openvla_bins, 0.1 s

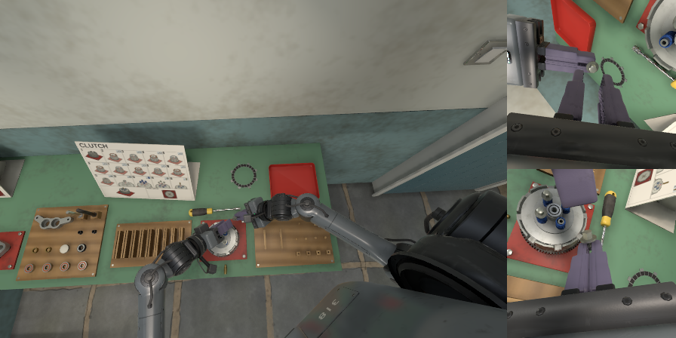R -52 176 861, -70 25 67, -39 -92 -6, 4. L -99 196 810, 56 -28 78, -74 27 62, 22. Base. Head -39 69. Camera 1803, 0 -36 -93

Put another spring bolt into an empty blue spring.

128 128 128 128 128 128 0 129 128 129 128 130 127 60 128 128 128 128 128
